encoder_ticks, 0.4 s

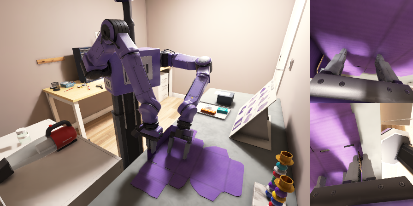R joints 132 -11 10 106 6 -29 -89, 462 -140 49, 1 0 -100, -92 -39 -1, 10. L joints 89 19 62 87 -82 -37 12, 529 -42 20, 20 -46 -86, 92 40 0, 69. Torso joints 811. Base. Camera 945 -443 535, -76 51 -41, 57 82 -2
3554,1922,2167,3255,2115,1717,1033,10,3060,2266,2754,3040,1116,1632,2189,69,811,0,0,2048

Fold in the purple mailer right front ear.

3544,1923,2168,3247,2116,1712,1033,22,3049,2258,2753,3027,1120,1632,2178,70,810,0,0,2048
